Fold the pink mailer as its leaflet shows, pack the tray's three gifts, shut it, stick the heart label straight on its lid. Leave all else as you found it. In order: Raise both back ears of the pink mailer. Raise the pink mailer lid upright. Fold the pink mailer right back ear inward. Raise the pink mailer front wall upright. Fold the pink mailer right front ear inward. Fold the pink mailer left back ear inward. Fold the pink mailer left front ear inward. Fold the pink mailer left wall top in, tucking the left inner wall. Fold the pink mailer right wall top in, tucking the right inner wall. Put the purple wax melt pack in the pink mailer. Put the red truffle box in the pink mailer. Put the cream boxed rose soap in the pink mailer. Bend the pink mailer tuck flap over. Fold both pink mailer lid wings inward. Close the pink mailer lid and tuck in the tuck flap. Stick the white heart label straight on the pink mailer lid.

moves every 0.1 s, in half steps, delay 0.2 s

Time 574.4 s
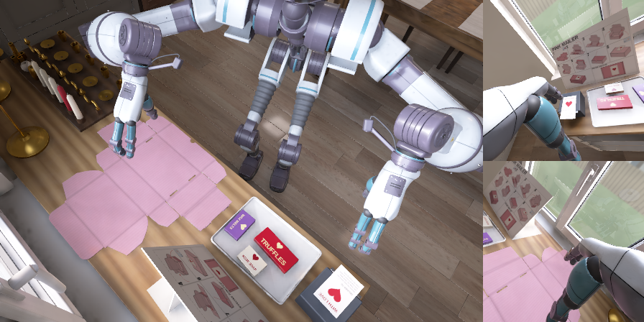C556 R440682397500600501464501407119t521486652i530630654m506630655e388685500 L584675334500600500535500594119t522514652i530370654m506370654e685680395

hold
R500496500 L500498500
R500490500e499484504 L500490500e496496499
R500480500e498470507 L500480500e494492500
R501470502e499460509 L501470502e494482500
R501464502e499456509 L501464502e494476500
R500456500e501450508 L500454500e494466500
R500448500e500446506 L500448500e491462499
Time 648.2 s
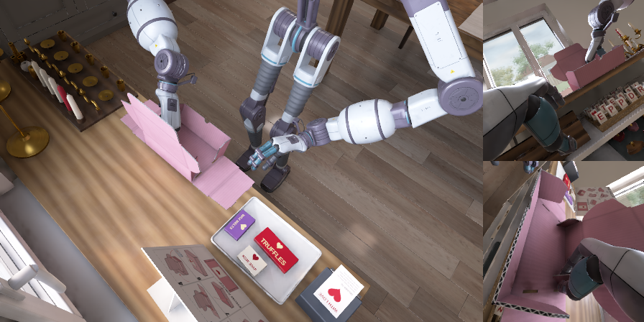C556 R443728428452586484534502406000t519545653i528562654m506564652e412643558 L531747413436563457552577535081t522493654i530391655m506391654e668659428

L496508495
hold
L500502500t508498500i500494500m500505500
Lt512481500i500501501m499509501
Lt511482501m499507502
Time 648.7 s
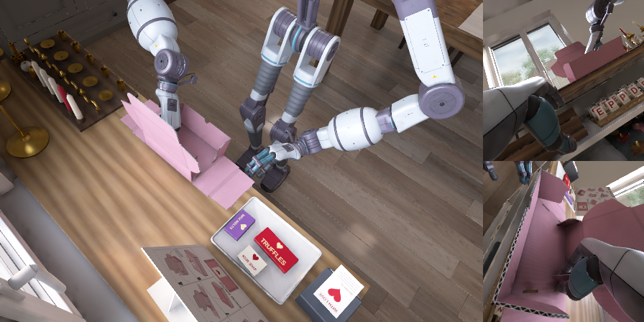C556 R443728428452586484534502406000t519545653i528562654m506564652e412643558 L529755411434558453547581534081t522493654i530391655m506391654e660669434

Lt510483500i500502501m500507501
Lt508484499m500508500
Lt508484499i500498501m500509500
Lt507488499i500498501m500509500
Lt505494499i500497500m500509499
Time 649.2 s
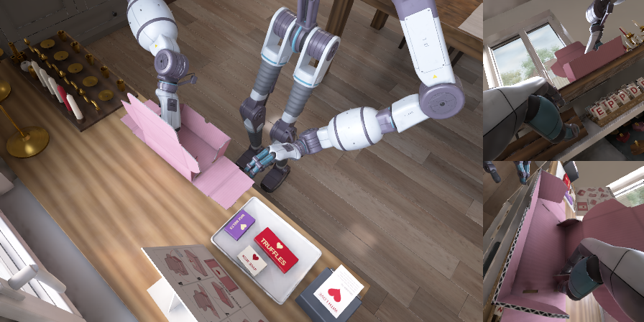C556 R443728428452586484534502406000t519545653i528562654m506564652e412643558 L529755411434558453547581534052t538469654i530390656m505404656e660669434

Lt505499500i500495500m501509499
Lt504500500i500495500m501509499
Lt504501500i500496500
Lt504500499i500495499
Lt504500499i500495499
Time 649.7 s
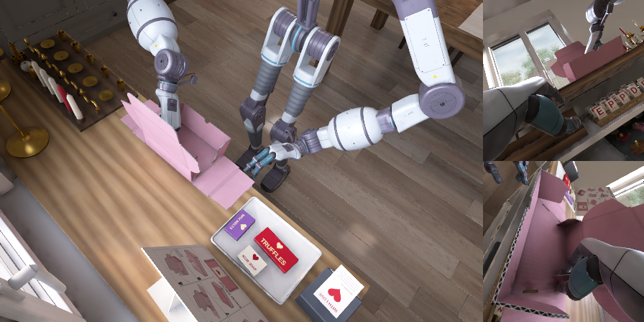C556 R443728428452586484534502406000t519545653i528562654m506564652e412643558 L529755411434558453547581534040t547461653i530383656m506417655e660669434

L497502497t504500499
L488500483t504501500
L478500467500502500500t504501500i500498500
L470500455500504500500t504500500i500498500
L472498455502504499500t504500499i500497500
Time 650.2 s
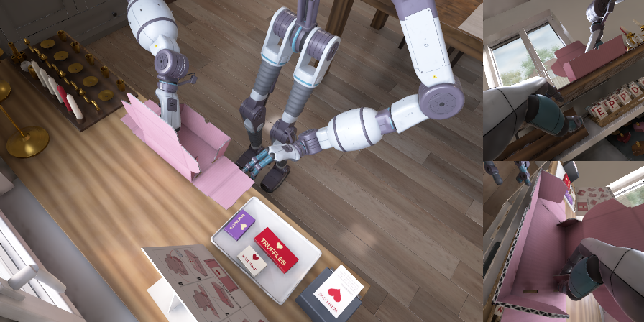C556 R443728428452586484534502406000t519545653i528562654m506564652e412643558 L527755409434558453547581534043t553462652i530378655m506419655e660669433

L480474467t504500499i500495499
L495450485501502497500t504500499i500495498
L497432497t504500499i500490497
L490426501i499487497
L480434509502500499500i498487497
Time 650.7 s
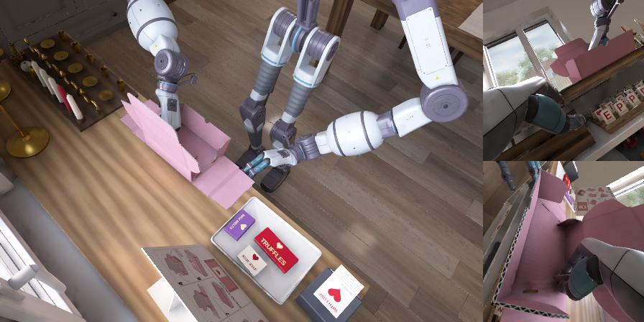C556 R443728428452587484534502406000t519545653i528562654m506564652e412643558 L523748402433560455549580533040t559462651i530384657m506419655e659666428

L476438517505500496500i498488496
L472440524506494494500i499488495
L471446531506490492500i501488495
L469450540511490496500i503500501
L468450543517494500500i505505503e499508509
